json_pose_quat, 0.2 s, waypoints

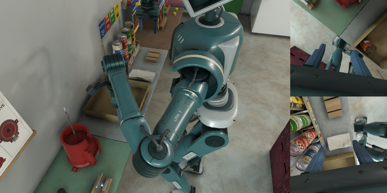R 322 -264 1049, 1 0 -100, -100 4 -1, 65. L 294 297 1045, 1 0 -100, 40 -92 0, 61. Base. Camera 50 829 1692, 19 -68 -71, -97 -24 -3
{"right": {"position": [0.322, -0.264, 1.049], "rotation": [0.003, -0.694, 0.720, -0.001], "gripper": 0.065}, "left": {"position": [0.294, 0.297, 1.045], "rotation": [0.000, -0.979, -0.204, -0.005], "gripper": 0.061}, "base": [0.000, 0.000, 0.000]}

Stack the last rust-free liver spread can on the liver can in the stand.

{"done": true}
